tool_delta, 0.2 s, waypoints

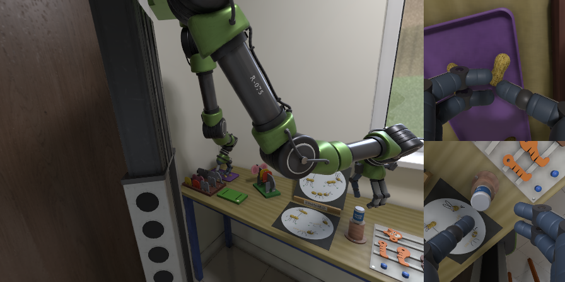R 487 418 578, 0 100 0, 12 0 -99, 43, tips 0 -31 146, 12 30 147, -12 30 147. L 29 575 1167, 1 100 0, -87 1 -49, 2, tips 0 10 130, 12 -11 132, -12 -7 130. Base. Camera 1381, -3 27 96, 100 9 0

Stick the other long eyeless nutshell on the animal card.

R500500500500500500501t500500500i500500500m500500500 L501500446506491500498t500497498i500505498m500500500 B500500500
